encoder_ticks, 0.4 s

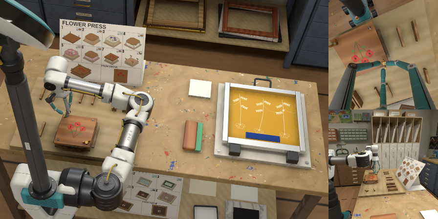R joints 94 12 -81 102 91 -98 52, 526 99 98, 0 1 -100, 78 62 1, 18, tips 0 -16 200, 13 8 199, -14 8 199. Torso joints 306. Base. Camera -651 -411 1695, 62 3 -78, 12 -99 6
3112,2187,1126,3214,3084,928,2637,18,0,-16,200,13,8,199,-14,8,199,306,0,0,2048

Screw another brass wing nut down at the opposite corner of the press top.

3108,2185,1130,3207,3081,922,1955,19,0,-16,200,13,8,199,-13,7,199,306,0,0,2048
